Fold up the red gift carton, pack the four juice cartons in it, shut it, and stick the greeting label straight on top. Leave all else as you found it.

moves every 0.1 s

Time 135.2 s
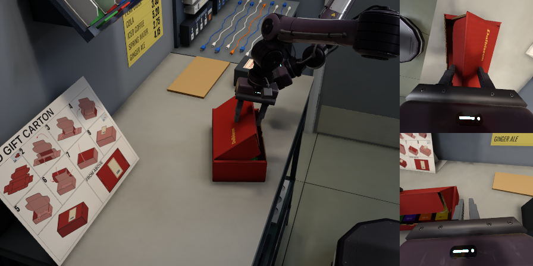C536 R540686571414551501501500600011e635604624 L535687521478598500402478501054e594594466

R496494508500500483500 L506515500501500516500e501512483
R495495508500501483500 L505515500500500516500e500516486
R495495508500501484500 L504515500500500516500
R496494508500500484500 L503515500500500515500
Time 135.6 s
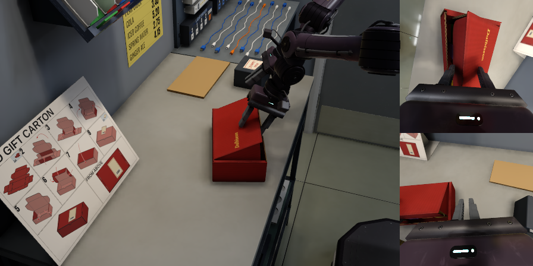C536 R538684574428569501501500600011e634601623 L537693521458591501409458501054e595599459

R497494508499500483500 L503512500500500510500
R497494508499500483500 L502505500500500498500
R498494506500500487500 L501500500500500489500
R500497503500500494500 L501497500499500486500
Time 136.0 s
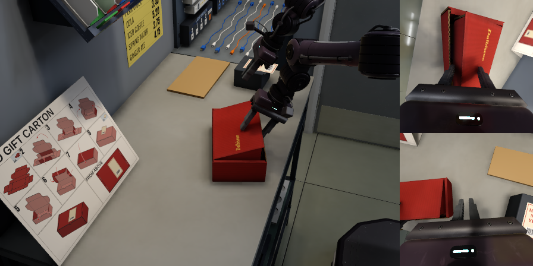C536 R536682578449586501501500600011e632599616 L538696521454589501411454501055e594600459

L502497500499500486517
L504498500500500486500
L506499500500500486500
L508499500500500487500
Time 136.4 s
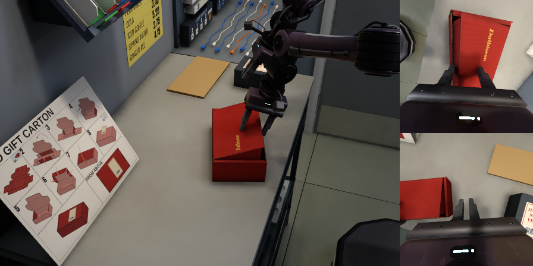C536 R536682578450587501501500600011e632599616 L539695521474596500404474501062e594600462

L509499499500500487526
L510499500499501485500e495500520
L510502500499501487500e495501520
R502499501 L508509501500500493500
